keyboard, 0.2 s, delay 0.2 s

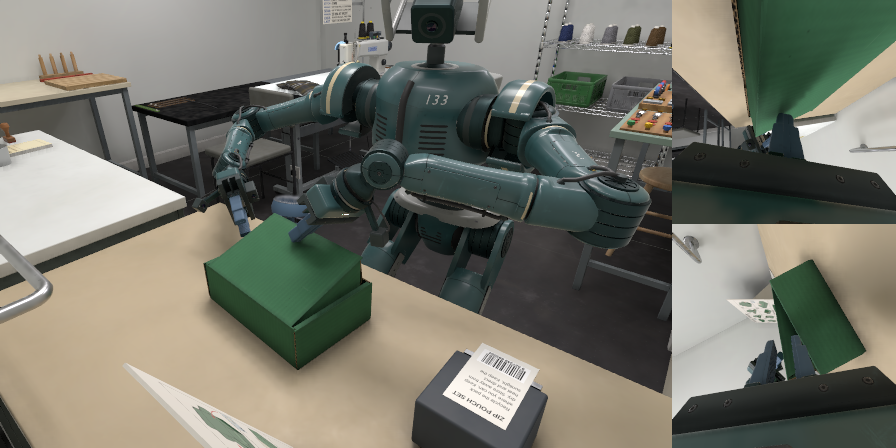R -187 396 750, 30 20 -93, 15 96 25, 22. L -71 367 657, -67 70 25, -62 -34 -71, 0. Base. Camera 501, -1 47 88, 100 1 0

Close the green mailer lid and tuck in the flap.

R> a12 r17 w5 i5 l3 L> d3 f15 w2
